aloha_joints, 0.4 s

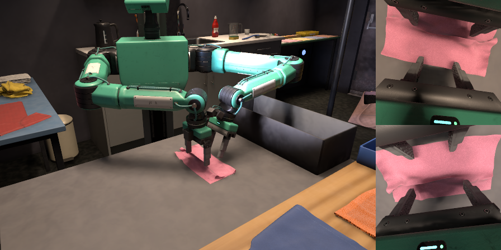R joints 85 -2 -90 74 87 -88 -42, 573 146 38, -2 2 -100, 88 47 -1, 100. L joints 86 59 -95 118 85 -63 -3, 537 215 33, 17 -31 -93, -88 -47 0, 60. Torso joints 450. Base. Camera 1437 32 534, -91 9 -40, 10 99 -2
[1.503, 1.034, -1.657, 2.057, 1.485, -1.093, -0.056, 0.55, 1.489, -0.037, -1.571, 1.296, 1.515, -1.532, -0.729, 0.91, 0.450, 0.000, 0.000, 0.000]

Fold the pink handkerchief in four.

[1.498, 1.021, -1.661, 2.047, 1.479, -1.099, -0.051, 0.55, 1.483, -0.034, -1.581, 1.302, 1.501, -1.527, -0.690, 0.91, 0.450, 0.000, 0.000, 0.000]
